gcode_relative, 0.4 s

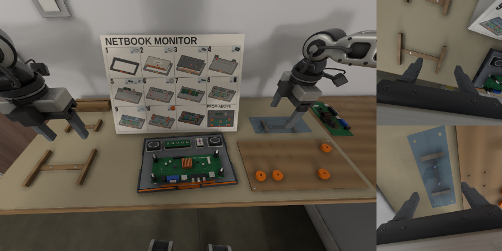R 502 -277 922, 0 1 -100, -99 -10 0, 92. L 338 326 964, 0 0 -100, 15 -99 0, 70. Base. Head 4 47. Camera 119 5 1255, 68 4 -73, 7 -100 0

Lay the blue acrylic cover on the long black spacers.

T1 G91 G1 X1.7 Y-1.9 Z-13.3 A-0.1 B0.1 C-0.2 S92.2
